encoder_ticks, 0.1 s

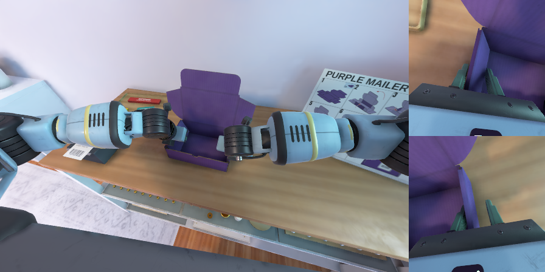R joints 120 20 -107 108 -127 80 -76, 537 -60 35, 52 -7 -85, -14 -99 0, 40. L joints 109 43 -93 112 49 -70 71, 570 167 36, 52 -7 -85, -11 -99 1, 39. Torso joints 372. Base. Head 8 48. Camera 205 10 472, 66 9 -74, 13 -99 0
3417,2275,834,3280,607,2961,1186,40,3290,2538,989,3325,2608,1250,2852,39,372,0,0,2048,2134,2595

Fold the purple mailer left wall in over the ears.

3416,2274,833,3280,607,2960,1186,40,3290,2537,989,3323,2610,1249,2851,40,372,0,0,2048,2134,2595
